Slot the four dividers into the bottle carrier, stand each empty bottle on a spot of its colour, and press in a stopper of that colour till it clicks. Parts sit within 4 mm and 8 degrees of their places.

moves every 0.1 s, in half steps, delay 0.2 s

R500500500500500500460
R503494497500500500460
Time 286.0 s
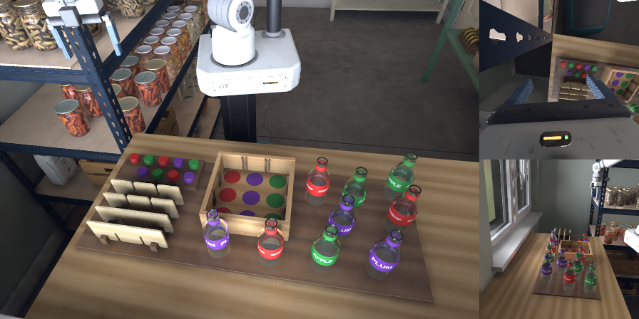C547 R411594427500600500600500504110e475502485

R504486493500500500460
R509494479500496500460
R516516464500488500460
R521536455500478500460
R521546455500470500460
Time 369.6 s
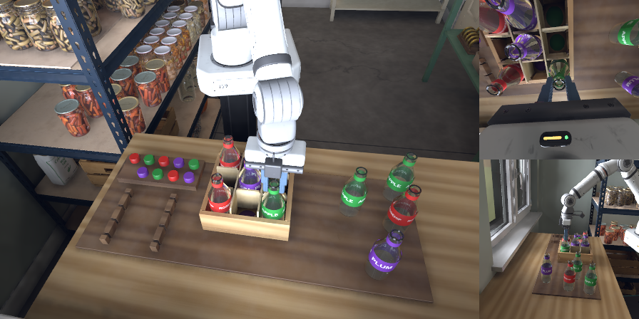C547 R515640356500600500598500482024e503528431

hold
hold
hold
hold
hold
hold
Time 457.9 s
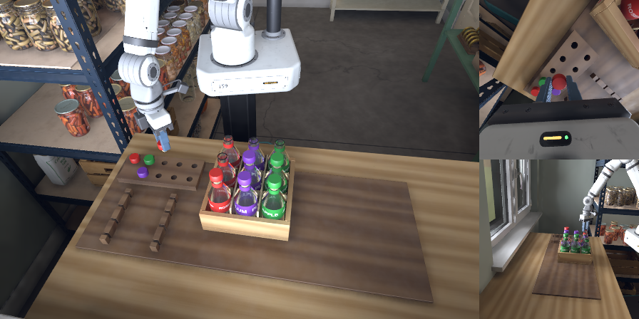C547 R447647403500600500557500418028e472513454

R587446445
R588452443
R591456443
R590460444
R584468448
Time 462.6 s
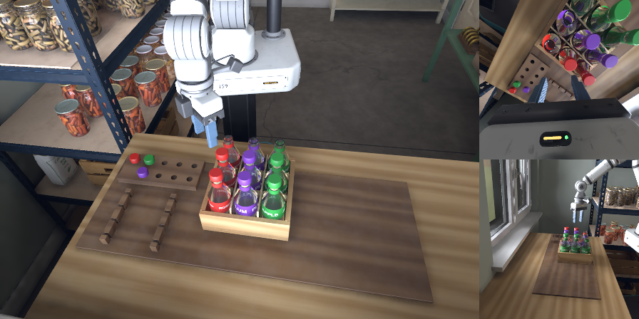C547 R473626382500600500557500418048e484511455

R406564529
R406564529
R407564532
R408564530
R409566529
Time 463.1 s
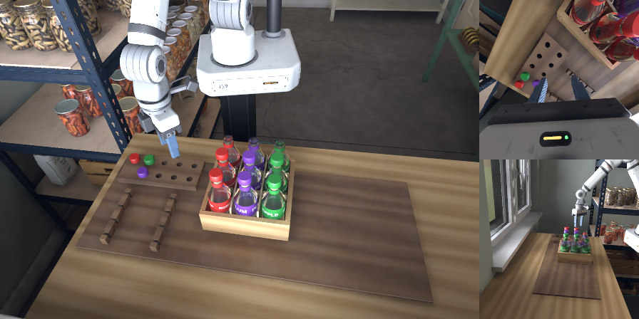C547 R448642390500600500557500418048e470517449

R413566527
R431558524
R453548516
R476532507
R490518502
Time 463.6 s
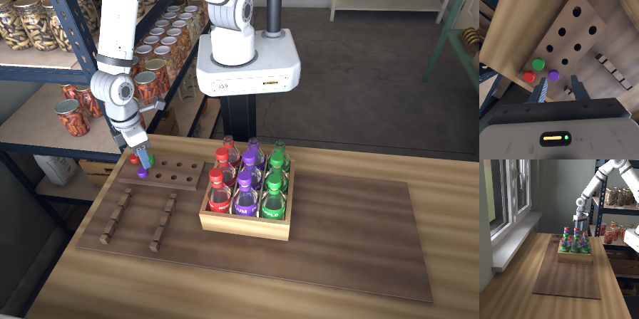C547 R427660398500600500557500418048e456526443

R499506502
hold
hold
hold
R500516500
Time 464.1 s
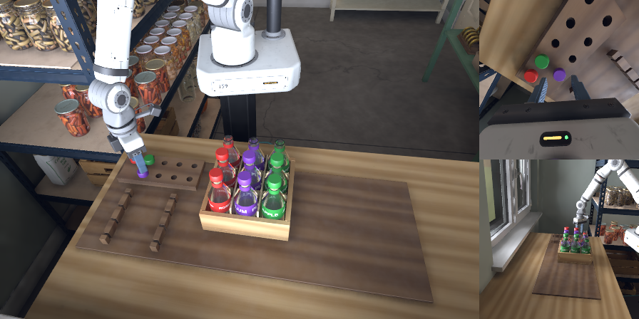C547 R425662398500600500557500418048e455527442

R500534500
R500542500
R501538498
R500524500
hold
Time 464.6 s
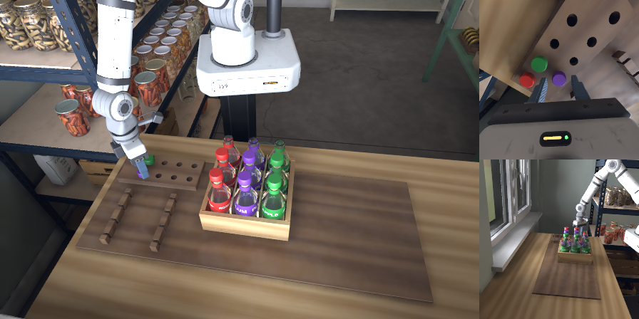C547 R426670398500600500557500418048e452532438

hold
hold
hold
R500500500499500502460
R502500501499500502460
R502498501500500500460
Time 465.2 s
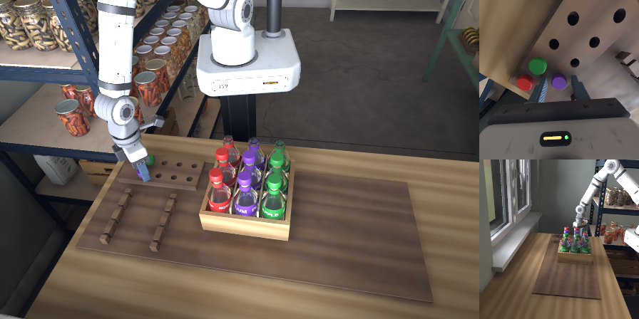C547 R425671398500600500557500418048e452533438

R500498500500500500460
R498500499500500500462
hold
R500498500
R500486500
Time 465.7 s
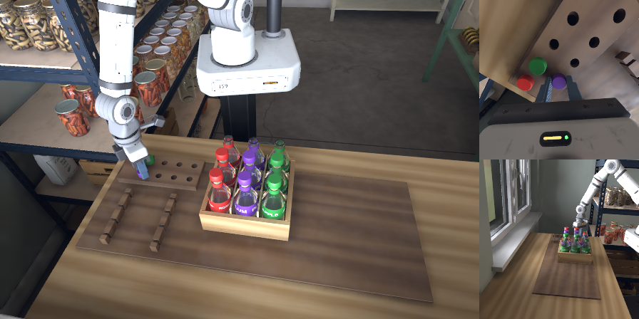C547 R425671398499600500557500418028e452533438

R502468501
R507440501
R517416498
R538404495
R560408493
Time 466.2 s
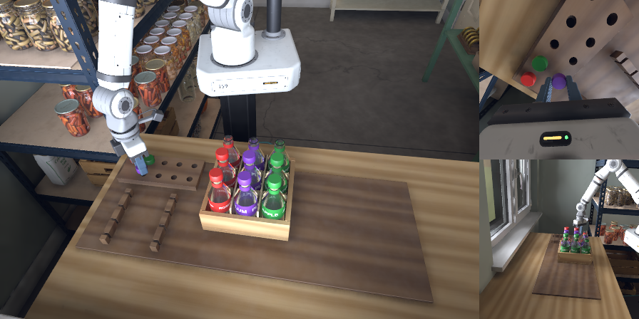C547 R426662398499600500557500418028e457525444

R580420493
R592430492
R600442492
R604450490500500497500
R609458491
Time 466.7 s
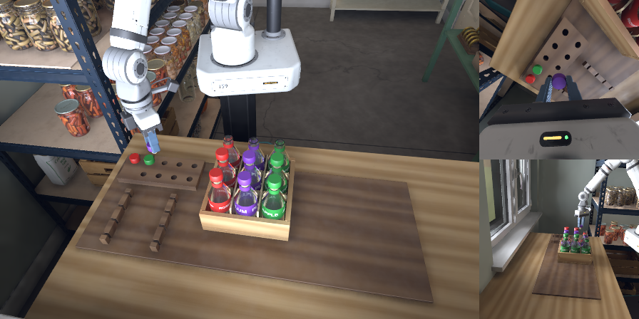C547 R445640396499600500557500418028e473513454

R610462489
R611464490
R611466490
R610466489
R610466489
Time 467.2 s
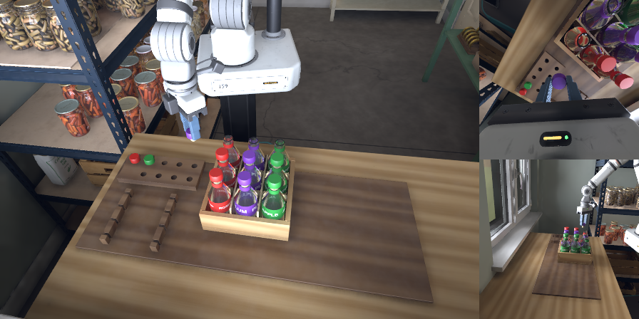C547 R476629393499600500557500418028e487508461

R608474488
R601488490
R576506492
R545520496
R520520498
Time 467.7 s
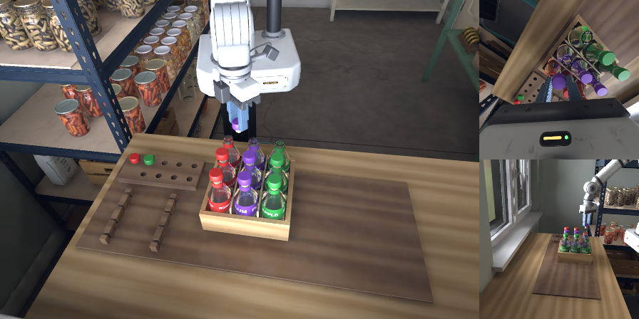C547 R502624391499600500557500418028e496507463

R506512499
R500506500
hold
hold
hold
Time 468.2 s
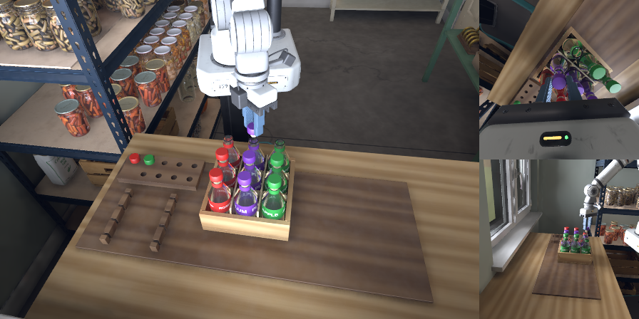C547 R505627390500600500557500418028e497508460

R500508500
R500518500501500498500
R500528500
R498532499
R499530502
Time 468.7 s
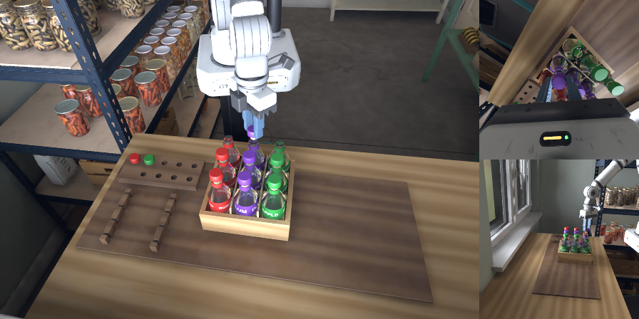C547 R505631390501600500557500418028e497509458

R499528502
R500522500
R500524500
R500526500
hold
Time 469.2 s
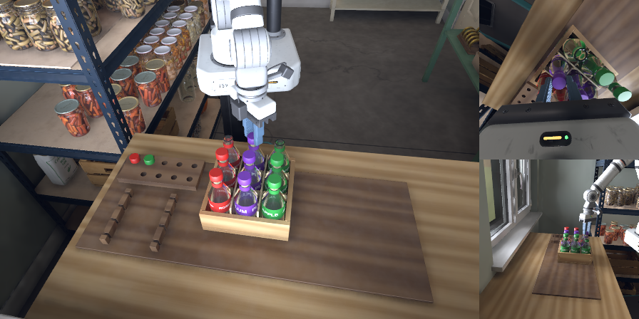C547 R505635390501600500557499418028e498510455

R500516500
R500508500
R500506500
hold
hold
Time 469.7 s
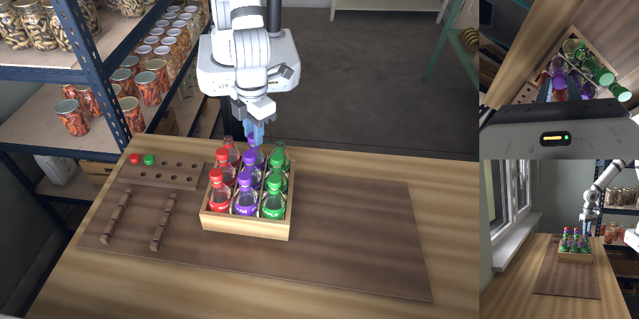C547 R505635390501600500557499418028e497511455

R500500500
hold
hold
R500500500
R500500500500500500520
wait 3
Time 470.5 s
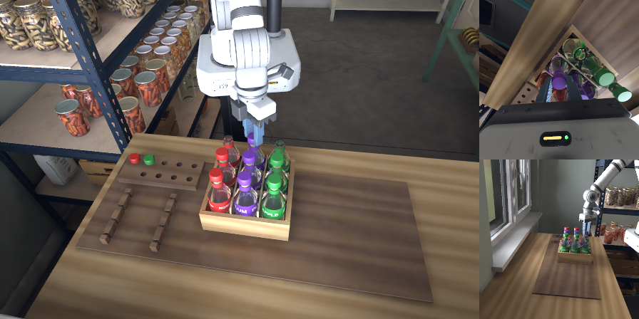C547 R505635390501600500557500418033e497510455

hold
hold
R500496500
R500488500
R499472502
R496448502
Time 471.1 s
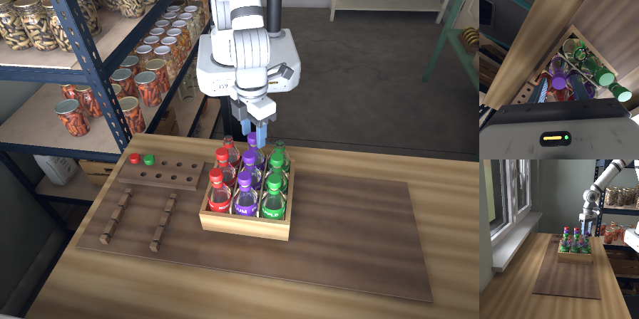C547 R505634390501600500557500418048e497510456

R483436504
R461450510
R439478515
R419508519502500501500
R407530522
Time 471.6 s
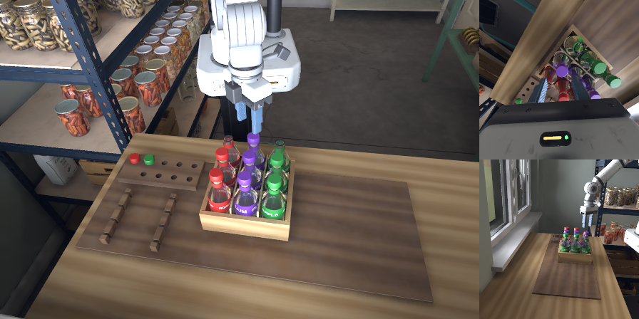C547 R499623392501600500557499418048e494506465

R403544527
R404550525
R406550524
R407552525
R406552524
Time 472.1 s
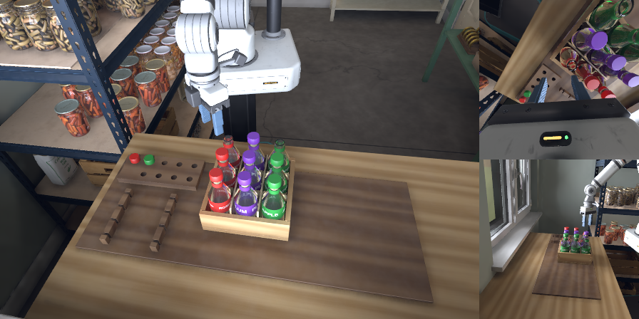C547 R473633399501600500557500418048e485508461

R407552525
R407550525
R407550525
R407552522
R410552522
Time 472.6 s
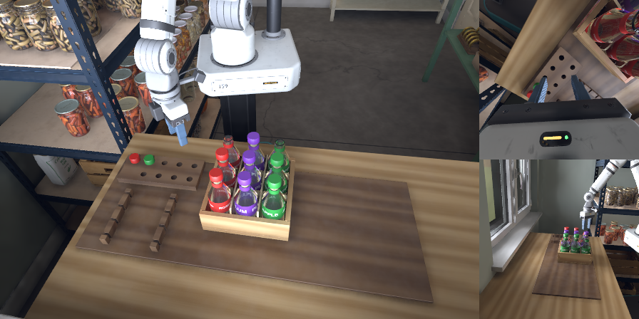C547 R449647405501600500557500418048e471513455

R415552521
R429548517
R453540513
R474528507
R490518502
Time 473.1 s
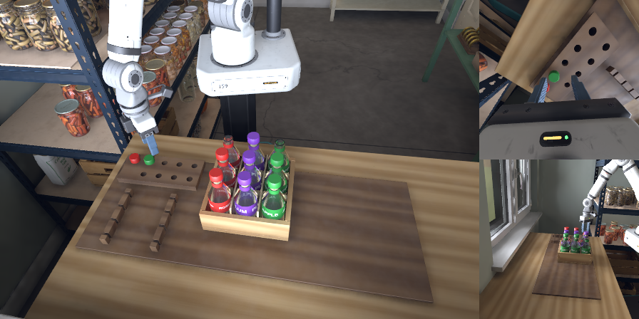C547 R430659410501600500557500418048e456521449

R497508500
hold
R502500501
hold
hold
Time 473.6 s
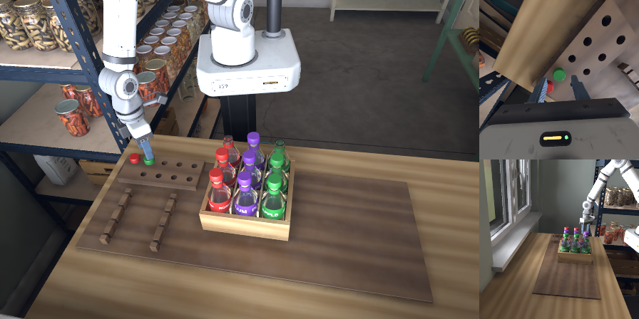C547 R428662410500600500557500418048e455523448

R500518500
R500534500499500502500
R500544500
R500538500
R500524500
hold
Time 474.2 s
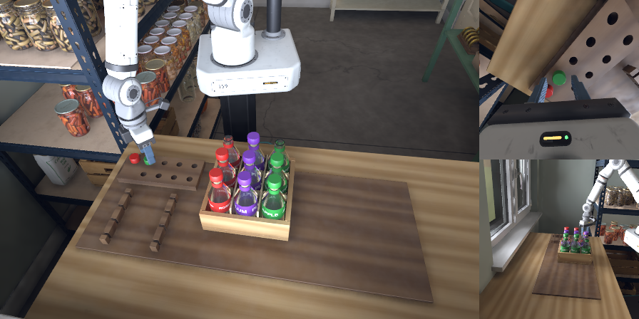C547 R428670410500600500557500418048e452528443

hold
hold
hold
R499500502500500500460
R499500502500500500460
R500500500500500500460
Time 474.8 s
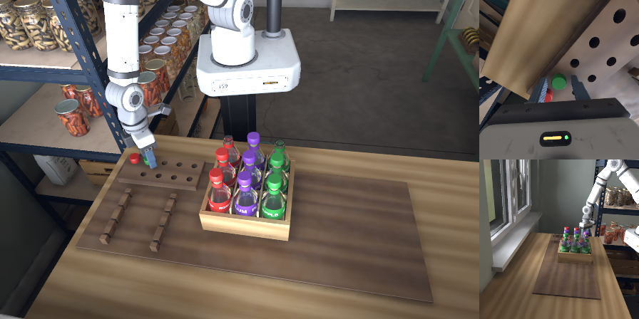C547 R428671410500600500557500418048e452529443

hold
R500500500500500500461
hold
R500498500
R500486500
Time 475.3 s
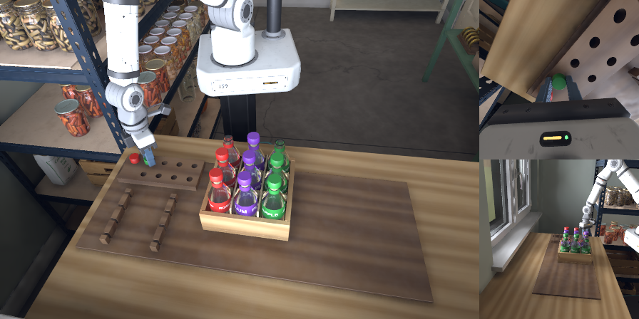C547 R428671410500600500557500418028e451529443

R502470501
R506444499
R513422497
R530408491
R551408488
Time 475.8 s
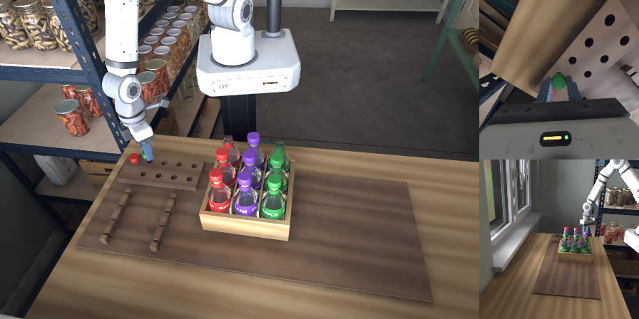C547 R429660410499600500557500418028e456522449

R571418483
R583428480
R591440477
R597448476
R600454476
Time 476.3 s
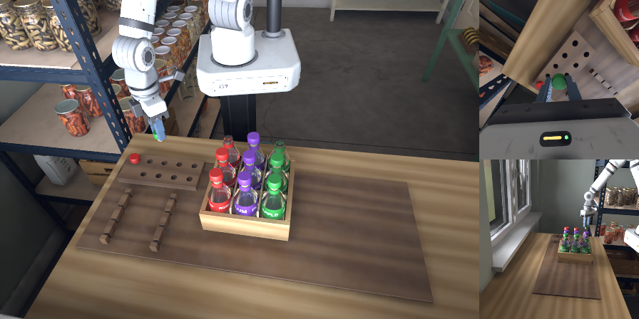C547 R450638405499600500557501418028e473510460

R601458477500500497500
R603462476
R604464474
R604464474
R604464474
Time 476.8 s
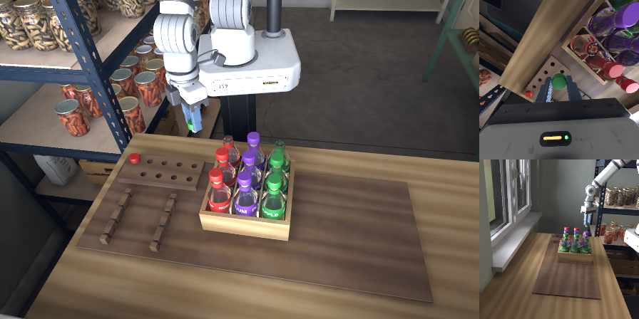C547 R474629399499600500557500418028e486506465

R606464475
R606466475
R606472475
R605480473
R601500474
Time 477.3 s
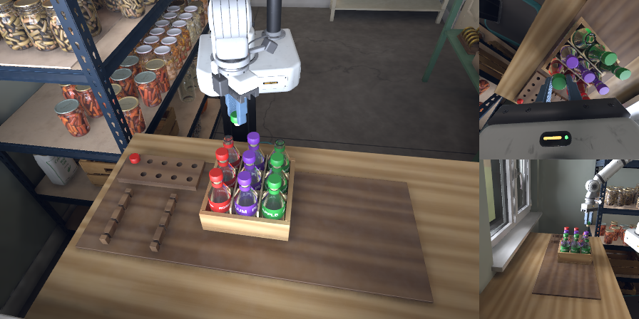C547 R501620393499600500557500418028e495505467

R589520480
R560536487
R530542491
R511532496
R503518500
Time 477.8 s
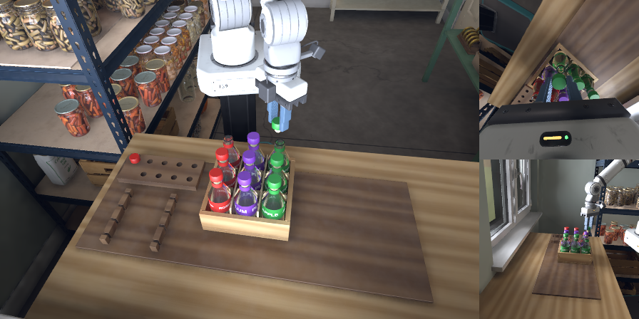C547 R520626388500600500557500418028e503509459

hold
hold
hold
R500508500
R500518500
R500528500
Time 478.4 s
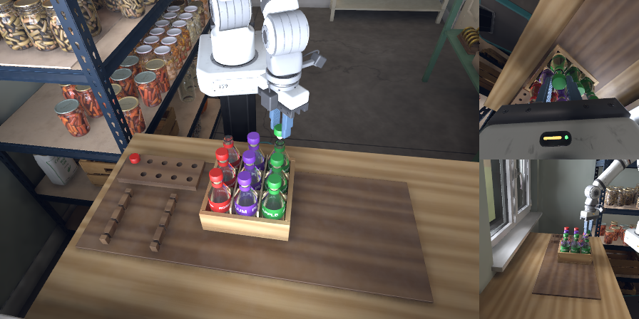C547 R520627388500600500557500418028e503510457

R500532500
R500532500
R500528500
R500524500
R500524500
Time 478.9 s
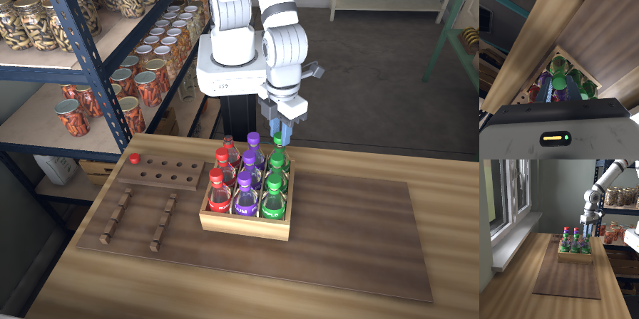C547 R521635388500600500557500418028e504512453

hold
hold
R500516500
R499508502
R499506502
hold
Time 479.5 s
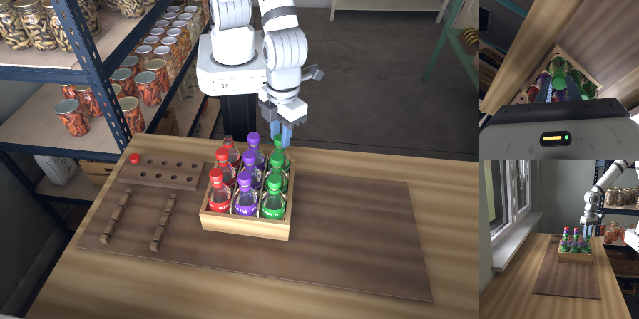C547 R521635388500600499557499418028e504512453

hold
R500500500500500500500
hold
hold
hold
R500500500500500500520
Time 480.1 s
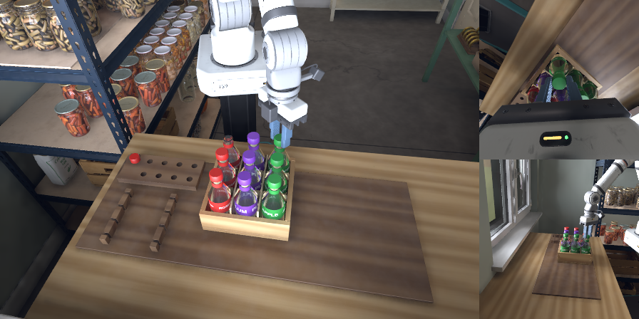C547 R521635388500600499557499418028e504512453

hold
hold
hold
hold
hold
R500496500
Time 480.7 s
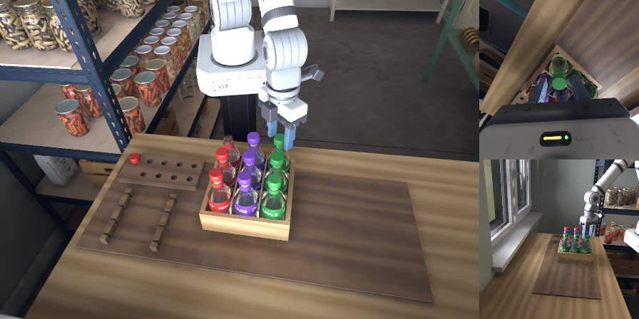C547 R521635388500600499557499418048e504512453

R500486500
R499470502
R495446503
R483434504
R458444510502500501500
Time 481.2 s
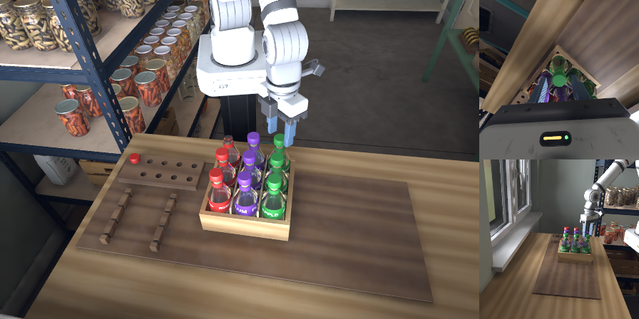C547 R520629388500600499557499418048e503510457

R430470515
R409498519
R400516521
R397530524
R397536524
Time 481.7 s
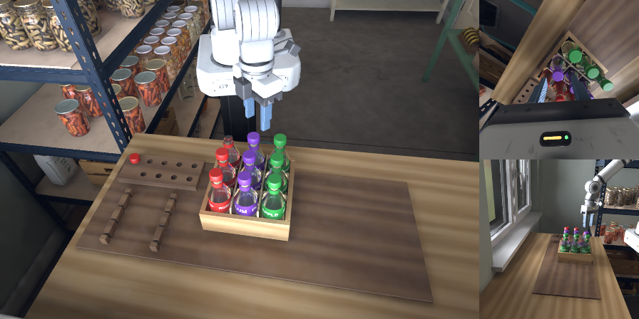C547 R502623392500600500557500418048e496506464

R399538523
R399536523
R399536523
R400538524
R400538524
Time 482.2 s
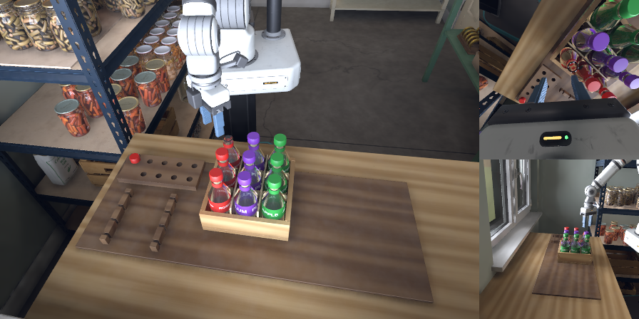C547 R475632398500600500557500418048e486507462

R399538523
R399538523
R399536523
R400536524
R400538521
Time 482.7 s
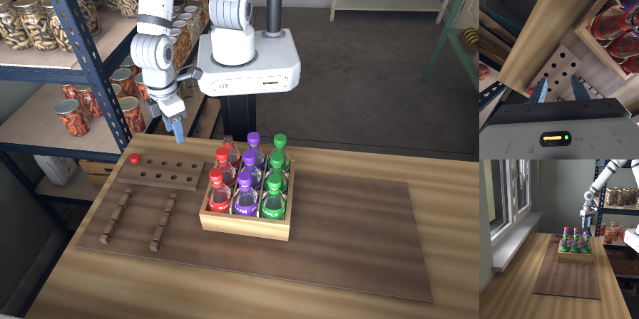C547 R449642405500600500557500418048e473511457

R400540521
R403542521
R410548522
R425552519
R450550511
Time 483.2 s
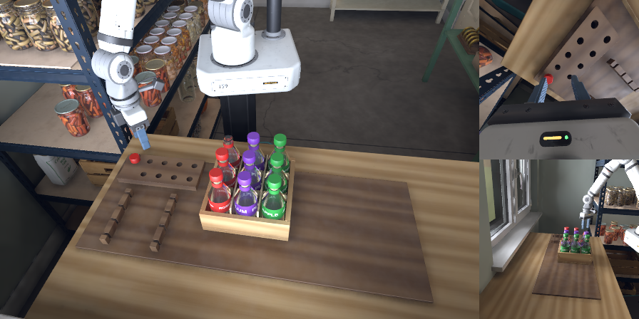C547 R422655411500600500557500418048e456519453

R475538505
R490522502
R497510500
hold
hold
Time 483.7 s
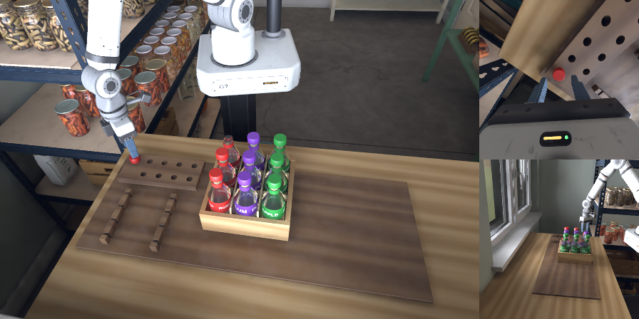C547 R416662412500600500557500418048e449525450

hold
R500516503
R500534503
R502544501
R500538500
R500524500
